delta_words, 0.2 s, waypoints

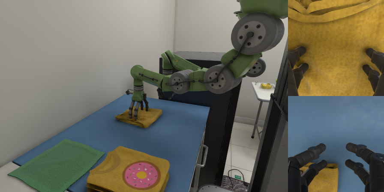R 144 394 1048, -1 100 0, 90 0 -43, 37, tips 19 -26 146, 18 27 147, -18 26 147, -18 -26 147. L -35 463 940, 0 100 -1, 50 1 87, 112, tips 18 64 147, 18 -64 147, -18 -64 147, -18 64 146. Base. Camera 488, 0 35 94, 100 1 0

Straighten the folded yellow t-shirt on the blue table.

R right 0 tipaway 0 open 1t500499500i500500500m500501500r500499500 L right 6 down 2 near 12 ccw 12 open 1t500500500i500499500m500501499r500501501 B500500500
